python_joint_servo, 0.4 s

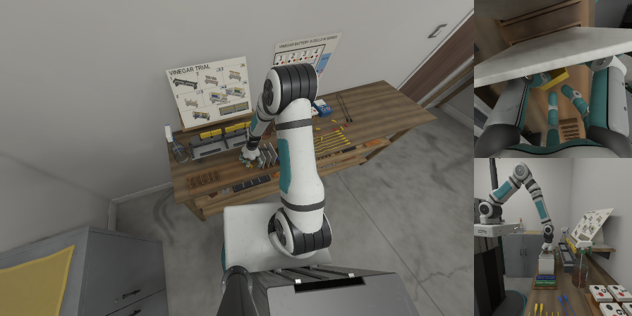R joints -7 42 117 5 22 -124, 498 63 50, -2 3 -100, -59 81 4, 28, tips 0 -20 146, 58 -19 146, 13 19 147, -13 18 147, -59 -19 146. Torso joints 788. Base. Head -5 58. Camera 11 181 892, 52 -5 -85, -9 -100 0
arm.servo_j([-0.121, 0.728, 2.045, 0.091, 0.390, -2.168])
arm.gripper.move(0.028)
arm.move_thumb(0.000, -0.020, 0.146)
arm.move_index(0.058, -0.019, 0.146)
arm.move_middle(0.013, 0.019, 0.147)
arm.move_ring(-0.013, 0.018, 0.147)
arm.move_little(-0.059, -0.019, 0.146)
torso.move(0.788)
base.move(0.000, 0.000, 0.000)
head.move(-0.088, 1.016)

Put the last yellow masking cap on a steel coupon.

arm.servo_j([-0.120, 0.781, 2.027, 0.100, 0.352, -2.177])
arm.gripper.move(0.027)
arm.move_index(0.058, -0.019, 0.147)
arm.move_little(-0.058, -0.019, 0.147)
